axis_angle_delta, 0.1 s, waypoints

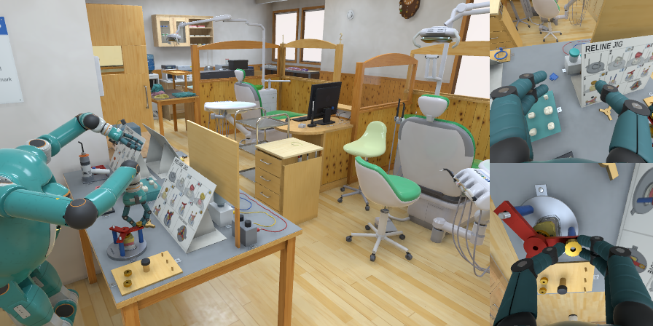R 462 -147 100, 2 -1 -100, 95 30 2, 18, tips 0 -18 144, 12 17 146, -12 18 146. L 484 215 314, 82 -5 -57, -3 -100 5, 73, tips 0 46 145, 12 -45 147, -12 -44 147. Base. Camera 549 -1422 801, 26 90 -35, 96 -28 -1

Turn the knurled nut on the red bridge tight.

right position: 0.1 0.2 0.0; rotation: 0.03 -0.01 -1.00 38.8; gripper: 0.3; thumb: 0.0 1.0 -0.4; index: 0.0 -0.8 -0.2; middle: 0.0 -1.0 -0.3
left position: 0.0 0.0 -0.1; gripper: 7.4; thumb: 0.0 0.1 0.0; index: 0.0 -0.1 0.0; middle: 0.0 0.0 0.0
base: 0.0 0.0 0.0
